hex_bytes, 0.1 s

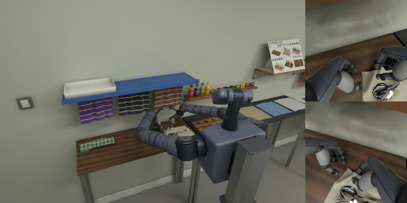R 137 929 1323, -31 82 -48, -33 38 86, 0, tips 15 42 122, 17 53 124, 6 45 63, -10 43 56, -22 42 51. L 68 936 1316, 57 80 -18, 33 -42 -85, 19, tips 15 -23 124, 15 -70 126, 6 -44 74, -10 -40 66, -21 -39 60. Base. Camera 1816, 0 45 89, 100 1 0

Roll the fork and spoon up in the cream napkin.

7FF7F67F7815813802FFC8008008008008008008008008008008008008008008008137EF802800800800C9F800800800800800800800800800800800800800800800800800800
